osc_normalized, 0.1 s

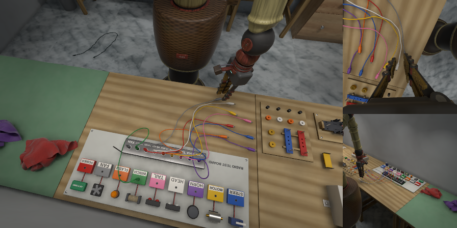R 413 220 88, 2 -4 -100, -94 -35 0, 24. Base. Camera 817 70 680, -41 -9 -91, -18 98 -1

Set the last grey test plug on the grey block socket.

[-0.044, 0.031, -0.032, 0.012, 0.010, -0.011, 0.64, 0.000, 0.000, 0.000]
